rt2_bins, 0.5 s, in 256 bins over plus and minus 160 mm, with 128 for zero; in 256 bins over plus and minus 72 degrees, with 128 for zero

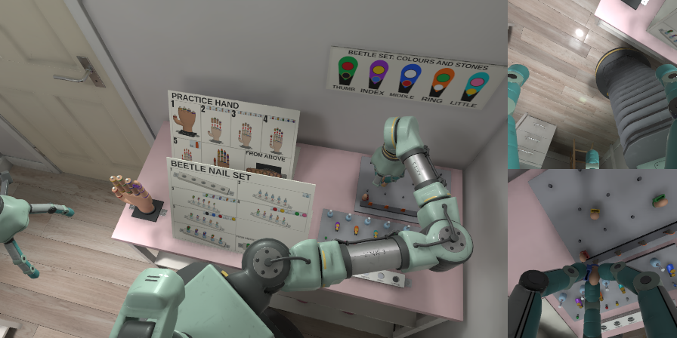R 54 -682 133, 0 -1 -100, -93 38 0, 12, tips 0 -16 147, 13 8 147, -10 6 146. L 441 99 397, 0 0 -100, 0 -100 0, 142, tips 0 82 147, 71 -41 147, -71 -41 147. Base. Camera -131 -108 1149, 41 -28 -87, -68 -73 -8

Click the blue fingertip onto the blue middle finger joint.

0 205 190 186 128 128 170 255 128 128 128 127 127 128 129 127 127 128 128 128 128 128 128 0 128 128 128 128 128 128 128 128 128 128 128 128
